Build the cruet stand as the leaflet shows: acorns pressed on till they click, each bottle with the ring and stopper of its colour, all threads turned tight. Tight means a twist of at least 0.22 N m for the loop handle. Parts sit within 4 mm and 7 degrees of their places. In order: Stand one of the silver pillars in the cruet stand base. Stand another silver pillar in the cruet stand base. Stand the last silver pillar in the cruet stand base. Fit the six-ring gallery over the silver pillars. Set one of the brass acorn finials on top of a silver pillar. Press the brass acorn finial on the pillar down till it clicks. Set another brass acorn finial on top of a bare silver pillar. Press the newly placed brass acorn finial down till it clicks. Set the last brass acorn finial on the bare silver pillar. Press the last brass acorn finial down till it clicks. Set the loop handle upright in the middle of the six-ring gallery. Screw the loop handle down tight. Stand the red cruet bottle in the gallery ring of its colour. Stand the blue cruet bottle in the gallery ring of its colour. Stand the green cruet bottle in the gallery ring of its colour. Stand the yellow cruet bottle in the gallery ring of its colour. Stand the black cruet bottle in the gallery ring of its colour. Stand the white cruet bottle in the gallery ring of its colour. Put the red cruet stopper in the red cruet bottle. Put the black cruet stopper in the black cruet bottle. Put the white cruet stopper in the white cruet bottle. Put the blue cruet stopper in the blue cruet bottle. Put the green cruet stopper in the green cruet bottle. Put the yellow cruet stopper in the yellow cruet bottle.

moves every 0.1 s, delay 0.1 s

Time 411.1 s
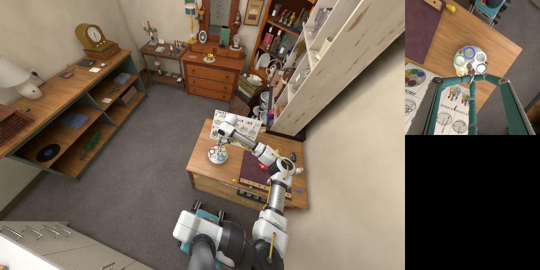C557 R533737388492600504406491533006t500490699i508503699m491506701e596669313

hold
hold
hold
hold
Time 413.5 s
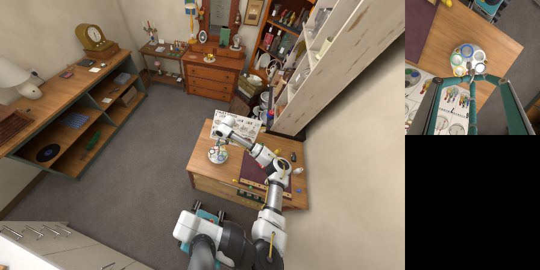C557 R533742389491600504406491533006t500490699i508503699m491506701e595671313

R498504499
hold
Rt500504500i501503501
Rt500504500
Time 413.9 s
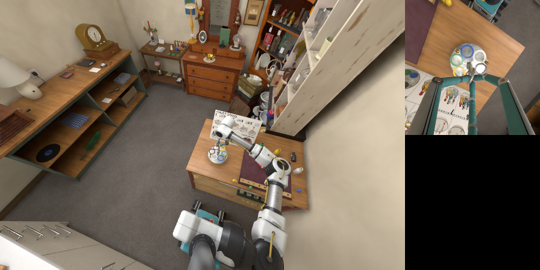C557 R533743389491600504406491533006t500490700i507502699m491505701e595672313

Rt500505500
Rt500505499
Rt500505498
Rt500502498
Rt500501499
Rt500501499
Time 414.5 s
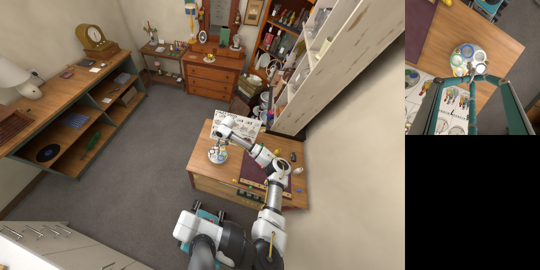C557 R532743389491600504406490533007t500490700i508504700m491505701e595672313

hold
Rt500502498
Rt500504498
Rt500505499
hold
Rt500498500i503502500m499501498
Rt500491500i508505500m494504499
Rt500483500i512507500m489506499
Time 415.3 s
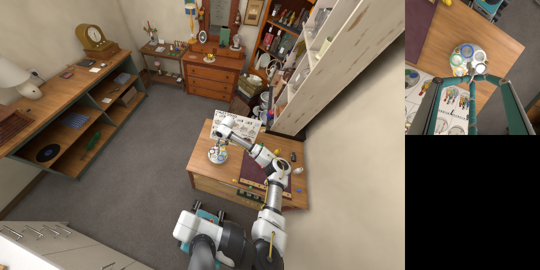C557 R532743389491600504406490533013t500487700i511506700m489506700e594672313

Rt500481500i514508500m486508500
Rt500484500i515509500m485508500
Rt500486500i515509500m485509500
hold
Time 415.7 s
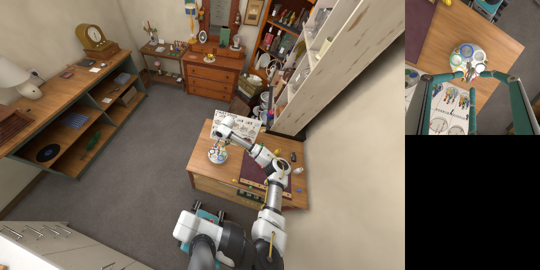C557 R532743389491600504406490533061t500462700i532518700m468518700e595672313

hold
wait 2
R499497499500500499500
R499485499499500498500
R498471499498500496500e493481506
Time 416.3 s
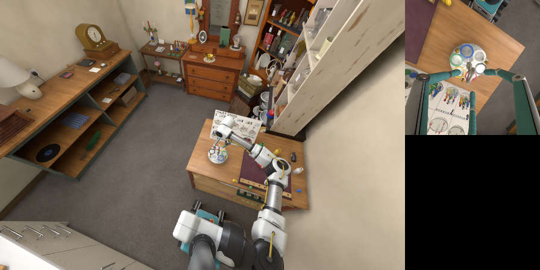C557 R533743389492600504406491533067t500460700i534520700m465520700e594672313

R498463498498500495500e491475508
R499465497497500495500e492477506
R501484496498499495500e493488505
R502504496498500496500e495499503
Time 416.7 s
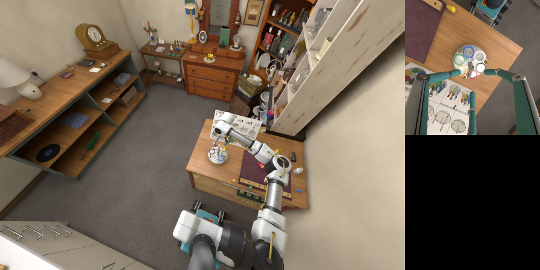C557 R533733389497600502406496533067t500460700i534520700m465520700e592665315

R501516497498500497500
R500518498499500498500
R499511498
hold
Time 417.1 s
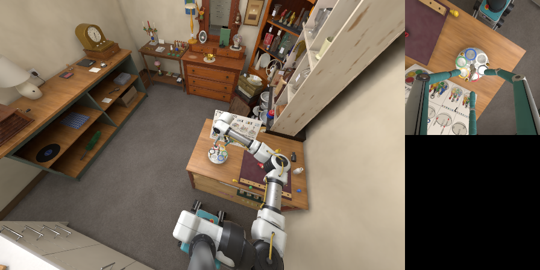C557 R534737388500600500406500533067t500460700i534520700m465520700e591666316

hold
hold
hold
R497510500499500497500
R496520501498501494500
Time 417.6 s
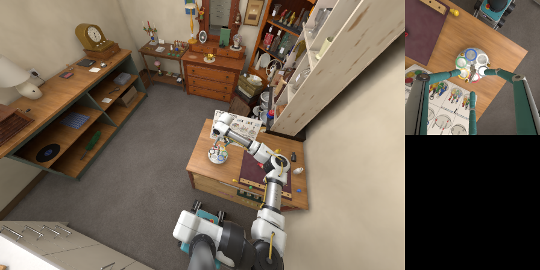C557 R534738388501600500406501533067t500460700i534520700m465520700e591667316

R494529500496501488500
R492529499495500484500
R489523497494500481500
R488515498494500481500
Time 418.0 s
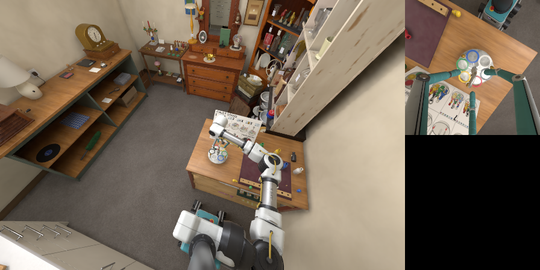C557 R533747387513599495407514533067t500460700i534520700m465520700e579669320

R487507500496500486500
R486502502
R482499499499496497500
R478499495500492499500
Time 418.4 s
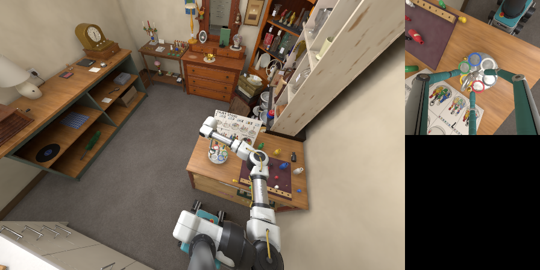C557 R531750387528596490410529532067t500460700i534520700m465520700e568670323

R475499493500488500500
R476499494500487500500
R479499500500487500500e489496501
R481499505500487500500
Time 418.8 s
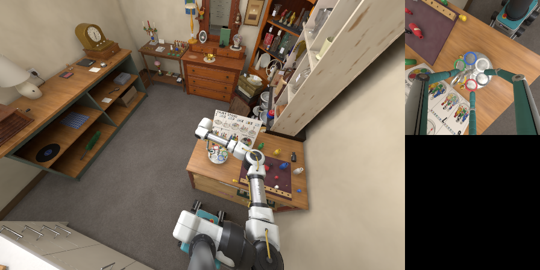C557 R523750386529595494406530518070t500456700i534520700m465520700e565670323

R486498511500487500500t500504499
R494499514500487500500t500505499
R502499514500487500500t500505499
R511499511500487500500t500502500
